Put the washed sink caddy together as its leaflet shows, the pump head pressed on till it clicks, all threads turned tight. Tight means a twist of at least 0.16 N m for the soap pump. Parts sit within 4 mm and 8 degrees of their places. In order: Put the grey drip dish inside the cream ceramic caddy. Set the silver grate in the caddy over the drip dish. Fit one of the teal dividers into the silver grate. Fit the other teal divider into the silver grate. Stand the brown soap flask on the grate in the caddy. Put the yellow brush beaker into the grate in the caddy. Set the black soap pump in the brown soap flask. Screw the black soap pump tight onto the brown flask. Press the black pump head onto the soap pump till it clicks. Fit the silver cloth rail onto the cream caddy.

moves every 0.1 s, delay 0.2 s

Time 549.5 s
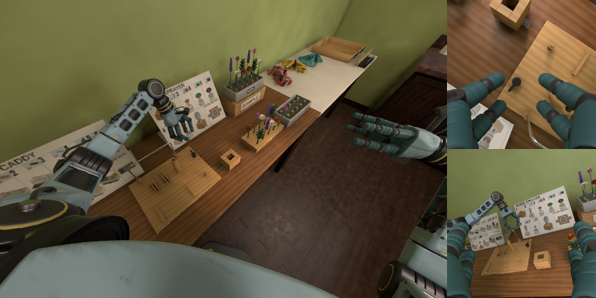C553 R588571317416507554552541575112t519434631i519566631m481566631r481434631e599607232 L460626360536593491475500403037t518526631i519474631m481474631r481526631e411589296

L510558503
L509556503501502500500
L508550502
L506539501501501500500
L505527500
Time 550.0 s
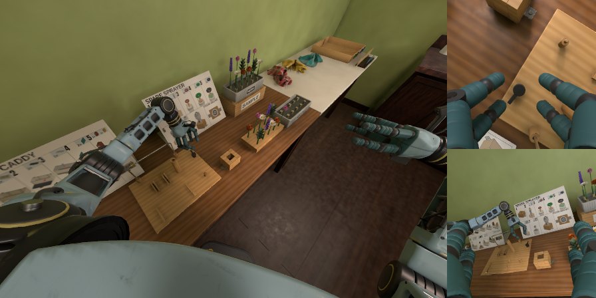C553 R588571317416507554552541575112t519434631i519566631m481566631r481434631e599607232 L463646362536593489473499404037t518526631i519474631m481474631r481527631e416593295

L502516499
hold
hold
hold
hold
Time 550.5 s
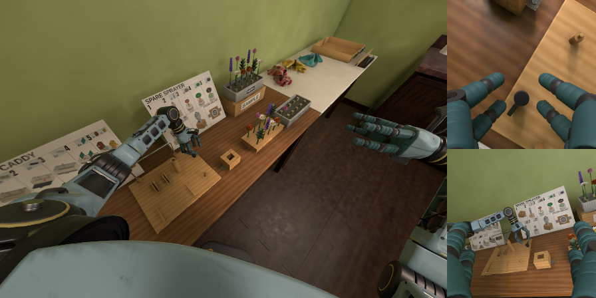C553 R588571317416507554552541575112t519434631i519566631m481566631r481434631e599607232 L465655362536593489472500404037t518526631i519474631m481474631r481527631e420596296

L500512499t500499500i500501500m500502500r500499500
L501524499500499500500t500495499i500508498m500508498r500492498
L501531499t500499500i500501500m500501500r500499500
L501529499t500494499i500509498m500509498r500491498
L500520499t500500501i500499501m500498501r500501501
L500511499t500501500
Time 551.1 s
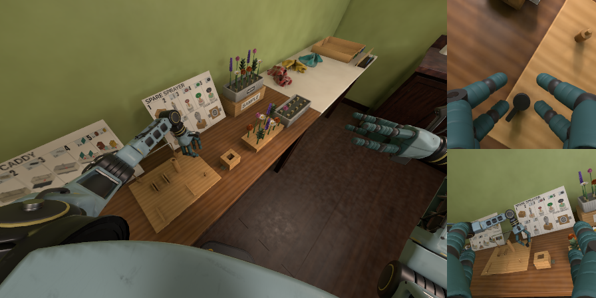C553 R588571317416507554552541575112t519434631i519566631m481566631r481434631e599607232 L465662362536593489473500404030t518524631i519477631m481478631r481523631e423597296

L499504499i500496501m500496501
Lt500495500i500504500m500505500r500496500
Lt500495500m500505500
Lt500495500m500505500r500495500
Lt500499500i500501500m500501500r500499500
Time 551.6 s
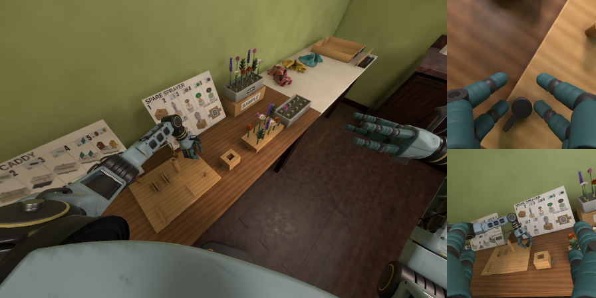C553 R588571317416507554552541575112t519434631i519566631m481566631r481434631e599607232 L465666362536593490473500404027t518521631i519479631m481479631r481521631e425598296

Lt500494498i500509497m500511496r500489496
Lt500486494i500521491m500523490r500478490
Lt500480490i500529484m500532483r500468483
Lt500486493i500521488m500530485r500470485
Lt500495498i500508496m500525488r500475489
